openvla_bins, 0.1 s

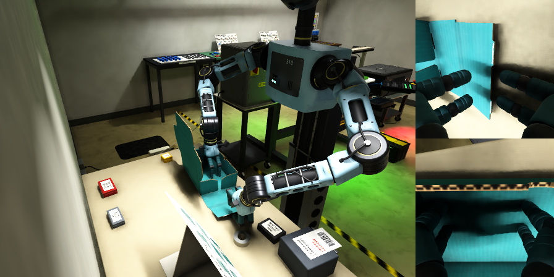R 13 138 1207, 1 89 46, 38 42 -82, 96, tips 19 -56 131, 19 56 131, -19 56 131, -19 -56 131. L 103 261 951, -20 50 84, 31 85 -43, 30, tips 18 24 111, 19 -23 110, -19 -23 111, -19 23 111. Base. Camera 689, -1 -89 -46

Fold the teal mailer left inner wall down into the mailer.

128 128 128 128 128 128 186 128 128 128 128 128 128 128 128 128 128 128 128 127 128 131 129 128 128 87 128 128 128 128 128 128 128 128 128 128 128 128 128 128 128
